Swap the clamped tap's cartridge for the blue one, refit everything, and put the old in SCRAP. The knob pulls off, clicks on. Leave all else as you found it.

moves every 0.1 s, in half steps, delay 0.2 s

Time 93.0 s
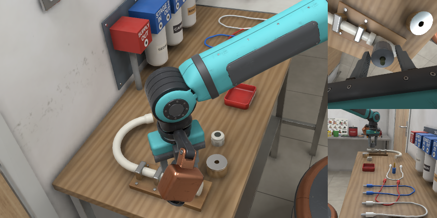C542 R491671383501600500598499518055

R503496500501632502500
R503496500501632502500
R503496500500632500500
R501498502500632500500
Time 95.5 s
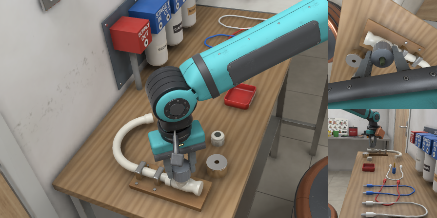C542 R491671383500600500404500473042

R503492500500368500500
R503492500500368500500
R503492500500368500500
R503492500498368501500
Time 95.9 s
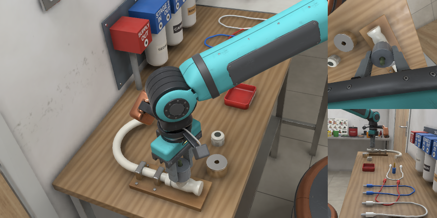C542 R491671383500600500441500419042

R503492500498368501500
R503492500498368501500
R503492500500368500500
R503492500500368500500
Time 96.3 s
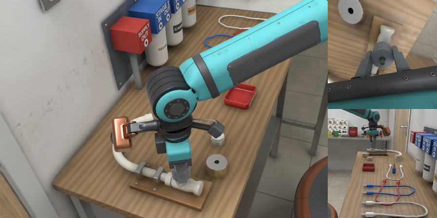C542 R491671383500600500519500402042

R503492500498368501500
R503492500498368501500
R503492500500368500500
R503492500500368500500
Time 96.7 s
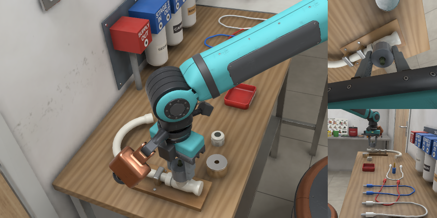C542 R491671383500600500584500446042

R503492500500368500500
R503492500500368500500
R503492500500368500500
R503492500500368500500
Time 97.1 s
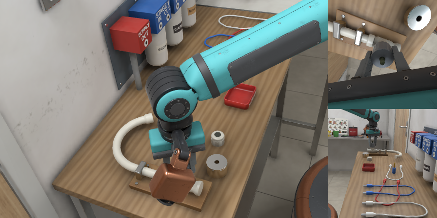C542 R491671383500600500597500525042

R503492500500368500500
R503492500500368500500
R503492500500384500500
R503494500500426500500
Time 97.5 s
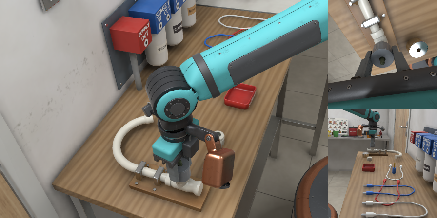C542 R491671383500600500548500587042

hold
hold
hold
R503472500
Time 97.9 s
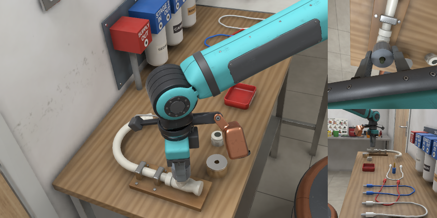C542 R491670383500600500498500600042

R503446500
R503422500
R502420503500506500500
R497434515500538500500
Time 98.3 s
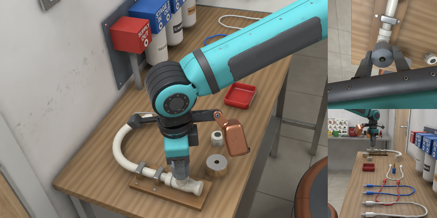C542 R491666383500600500498500600042

R491454530500576500500
R485488545500612500500
R483514552500628500500
R481534556500636500500
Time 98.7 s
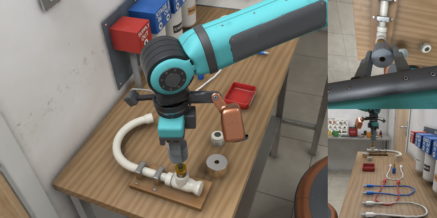C542 R490655385500600500518500598042

R481538556500638500500
R481538556500638500500
R481538556501638502500
R482538558501638502500
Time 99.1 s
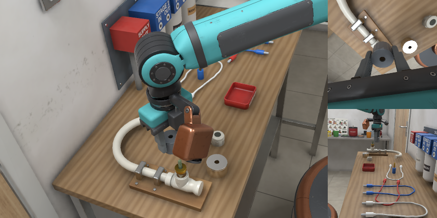C542 R486659395501600500584500555042

R483538556501638502500
R481538556501638502500
R481538556501638502500
R481540556501640502500
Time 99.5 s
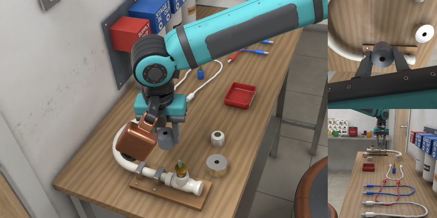C542 R483666405501600500596499473042

R482544555501636502500
R486558547501618502500
R487572536500592500500
R493566521500554500500
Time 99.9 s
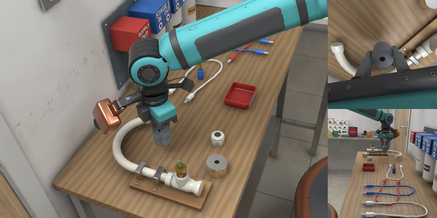C542 R479674415500600500542499409042

R499550508500524500500
R502524503501506502500
R503508500
hold
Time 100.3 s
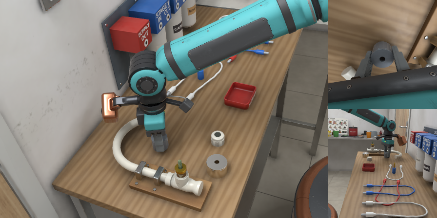C542 R477686419500600499502499400042

hold
R503500500500500500515
hold
R503498500
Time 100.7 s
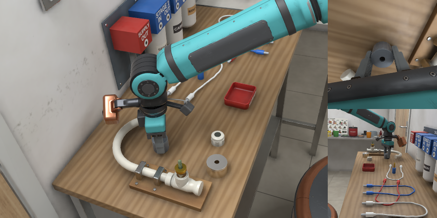C542 R477687419500600500501500400042

hold
R503482500
R503456500
R502428499
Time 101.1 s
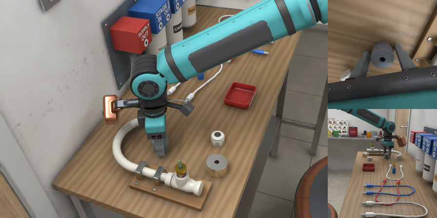C542 R477687419500600500501500400057

R502412499
R507406492499498506500
R514402482500496513500
R526406462498492527500
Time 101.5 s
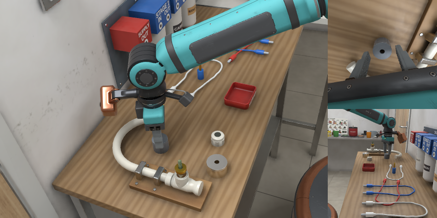C542 R477678419500600500501500400057

R537416437498488542500
R550438418495484558500
R560460404494480566500
R563478399491480569500
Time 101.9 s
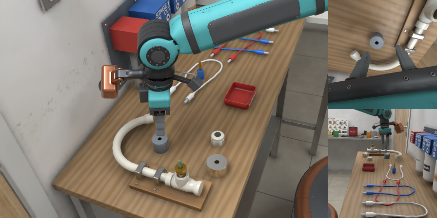C542 R480662413486599499505500400057

R563488396489480570500
R547502402487482564500
R523522413487484554500
R494538434490488536500
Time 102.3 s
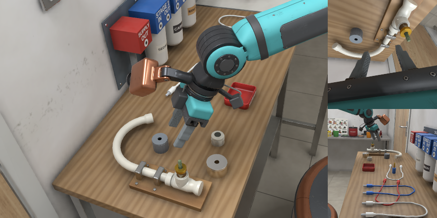C542 R490656396449586492517500401057

R475546459
R473536478498498507500
hold
R496506498
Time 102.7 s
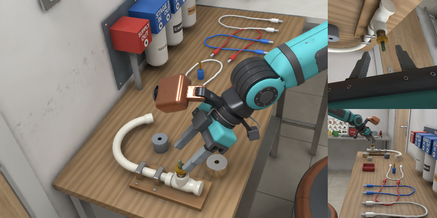C542 R491661383430569483524500403057

R503498500
hold
hold
R503496500500500500460
R503496500500500500460
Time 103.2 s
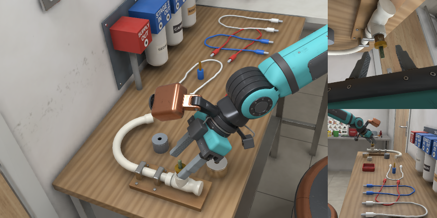C542 R489664382429569482524500403057

R503496500500500500460
R503498500500500500477
hold
hold
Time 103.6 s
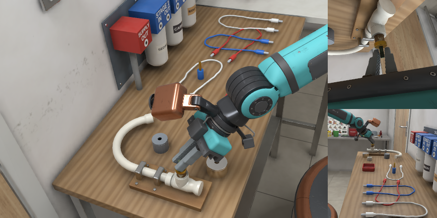C542 R489664382430569482524500403007

R503488500
R503470500
R503448500
R504432502
R507446522500504503500
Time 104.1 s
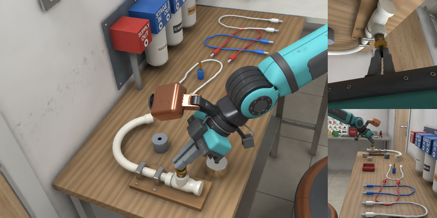C542 R489663382430569482524500403006

R515482554500510503500
R520526586498514501500
R525556603500518500500
R524578595500518500500
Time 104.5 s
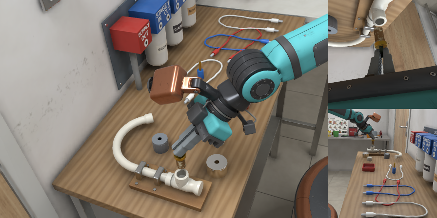C542 R490655386429569484522500403006

R520592574502514499500
R513586546
R507568522502504499500
R503542508
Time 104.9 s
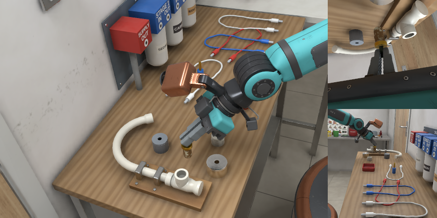C542 R494667402428568490513499401006

hold
hold
hold
R502498499500500500539
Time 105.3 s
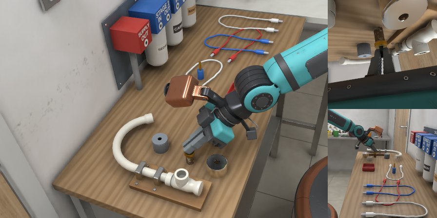C542 R494677405428569492511500401006

hold
hold
R503498500
hold
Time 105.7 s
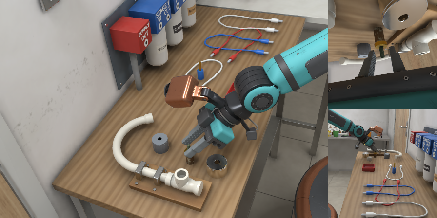C542 R494677405428569492511500401042

hold
R511488501
R528472503
R544458516500502500500
R554454539500508500500
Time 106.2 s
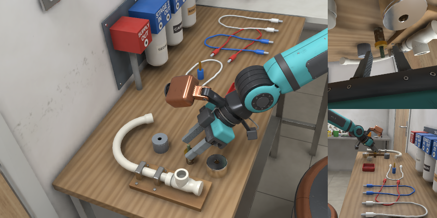C542 R495676405428569492511500401045

R549464571500514500500
R538480603500522500500
R528492626500526500500
R524498637501530502500
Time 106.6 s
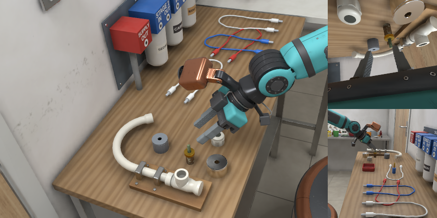C542 R503669413427569495506500400045

R523500642501530502500
R524500644503530500500
R523500645502530499500
R524500644502532499500
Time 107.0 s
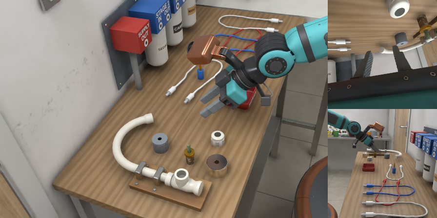C542 R508669437427568507489499401045

R524500644502532499500
R526500645503532500500
R524498644503530500500
R524500639503530500500
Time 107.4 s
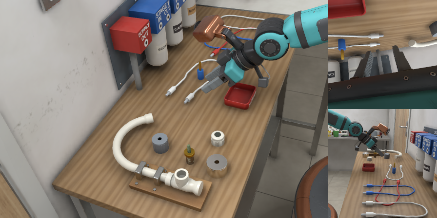C542 R512669462430569520471499404045

R521500621502526499500
R518500593502522499500
R512498560
R506498531503508500500
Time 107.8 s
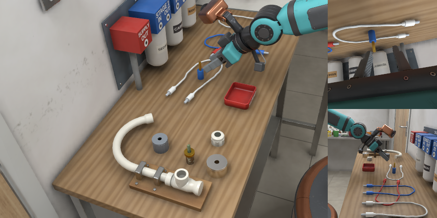C542 R516669485435569532456499410045

hold
hold
R502498499500500500500
hold
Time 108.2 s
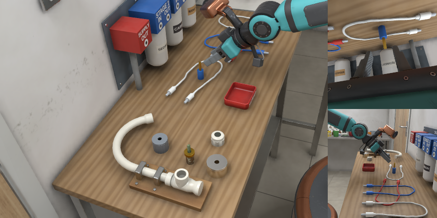C542 R517669490436568536451500413045

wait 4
R500500497
hold
hold
hold
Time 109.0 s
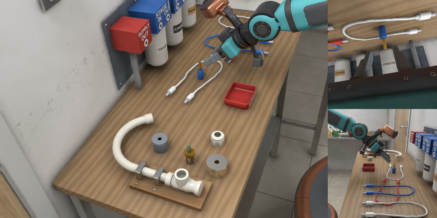C542 R517669490436568535451500413045

R487510503
R472520507500498500500
R463532511
R463534514
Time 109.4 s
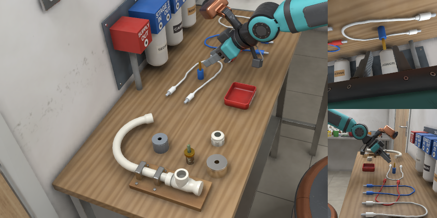C542 R515670490436568535452500413045

R470530514
R476524511
R488514507
hold
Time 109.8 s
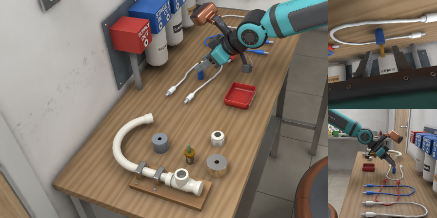C542 R509677493436569535452500412045

R500498500
hold
hold
R502498499500500500460
R502498499500500500460
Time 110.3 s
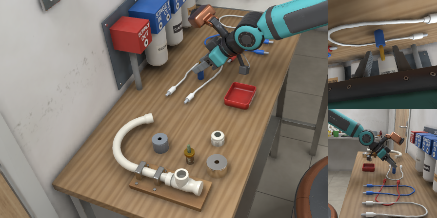C542 R507678494436569535452500412045

R502498499500500500466
hold
hold
hold
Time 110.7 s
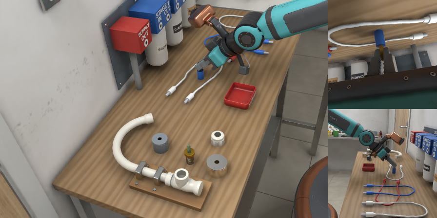C542 R507678494436569535452500412006

R502494499
R502470496
R500446487501498502500
R493436459501492502500
R489446427500486500500
R481462392500478500500
